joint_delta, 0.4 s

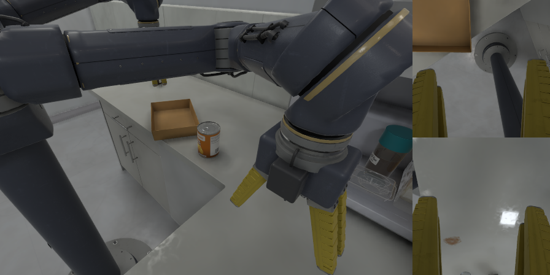R joints 87 11 80 119 43 125 4, 274 -635 269, 0 0 -100, 3 -100 0, 107. L joints 105 11 -95 112 -108 100 -136, 442 -51 295, 0 0 -100, -41 -91 0, 110. Camera 76 -684 553, 56 58 -59, 72 -69 0

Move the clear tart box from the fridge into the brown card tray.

R463456508471585498462494 L502582500577494504577500
